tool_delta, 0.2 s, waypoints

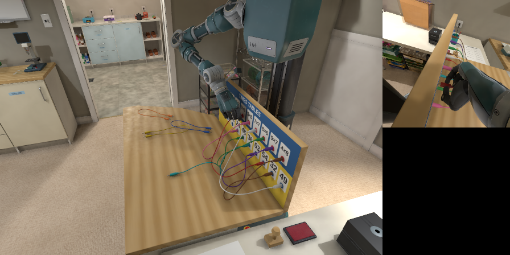R 189 514 844, 39 92 5, 14 -1 -99, 0, tips 16 35 106, 19 55 108, 6 45 63, -10 42 57, -22 42 52. Base. Camera 689, -2 55 84, 100 4 0

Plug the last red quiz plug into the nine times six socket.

R513497505498501505499t505523485i504480486m500500500r500501499l500500500
